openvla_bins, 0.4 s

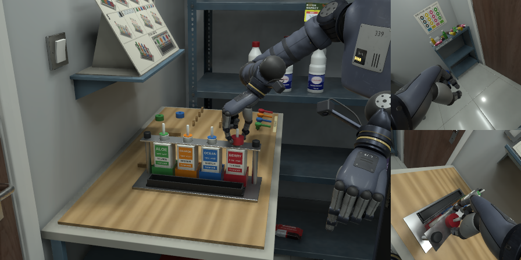R 118 22 1216, 1 93 36, -98 7 -17, 17, tips 5 23 125, 26 65 126, 7 45 69, -10 42 62, -21 41 56. L 238 160 727, -24 92 31, 44 -19 88, 0, tips 15 -37 124, 17 -57 126, 6 -44 74, -10 -40 66, -21 -39 60. Base. Camera 610, -1 -94 -35

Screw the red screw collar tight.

128 128 128 128 128 128 12 132 129 127 125 128 128 128 128 128 128 128 128 128 128 128 128 128 128 128 128 128 0 128 128 128 128 128 128 128 128 128 128 128 128 128 128 128 128 128 128
